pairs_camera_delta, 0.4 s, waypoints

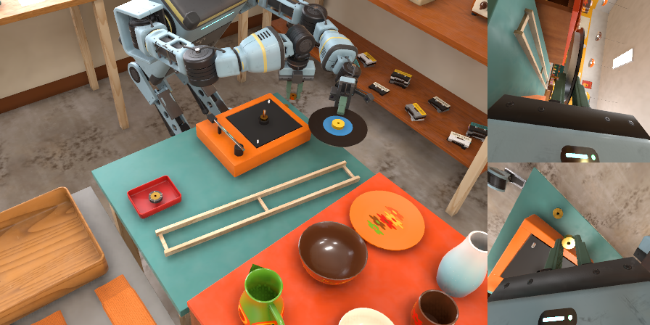R 166 -228 1525, -2 69 73, 100 1 2, 23. L 297 -149 1401, -27 69 -67, 3 -69 -73, 13. Camera 1030, 3 -69 -72

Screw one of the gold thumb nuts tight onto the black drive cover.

R: position x=-39 y=-22 z=-23 rotation rx=+1.1 ry=-30.8 rz=-32.3 grip=-23 | L: position x=-1 y=-1 z=-1 rotation rx=-0.6 ry=-0.1 rz=+0.1 grip=-13
